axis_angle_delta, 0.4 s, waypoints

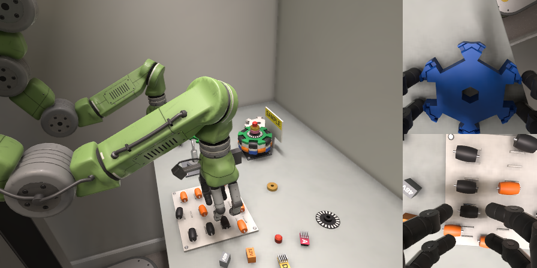R 423 -218 75, 0 0 -100, 0 100 0, 32, tips 18 -24 146, 18 24 146, -18 24 146, -18 -24 146. L 386 222 14, 0 0 -100, -87 50 0, 102, tips 18 61 147, 18 -57 147, -18 -57 147, -18 57 147. Base. Camera 285 -613 513, 24 83 -51, 94 -33 -10

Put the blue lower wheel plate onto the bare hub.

right position: 0.0 0.0 0.0; gripper: 3.3; thumb: 0.0 0.1 -0.1; index: 0.0 0.0 0.0; middle: 0.0 0.0 0.0; ring: 0.0 0.0 0.0
left position: -0.1 0.1 0.3; rotation: -0.73 0.62 0.28 0.1; gripper: 8.0; thumb: 0.0 -1.8 0.2; index: 0.0 2.9 -0.1; middle: 0.0 3.0 -0.1; ring: 0.0 -3.0 -0.1
base: 0.0 0.0 0.0
